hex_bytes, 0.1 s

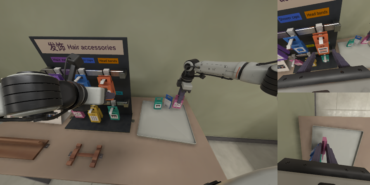R 287 452 487, 0 100 0, -19 0 -98, 19. L -157 263 316, 5 64 77, 100 0 -7, 74. Base. Head -18 38. Camera 577, 0 62 79, 100 0 0

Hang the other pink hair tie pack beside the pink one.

7F88176C97EE80081BE3B7A88857C875D80688A6C8800800800800800
